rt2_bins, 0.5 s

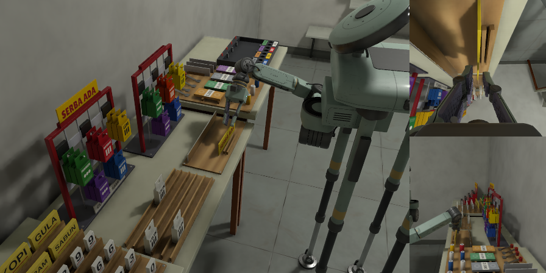R 564 -123 860, 12 70 -71, -99 16 0, 18. Base. Camera 368 1159 1729, 18 -79 -59, -97 -23 0

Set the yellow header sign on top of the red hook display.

0 128 138 96 128 128 128 216 128 128 128
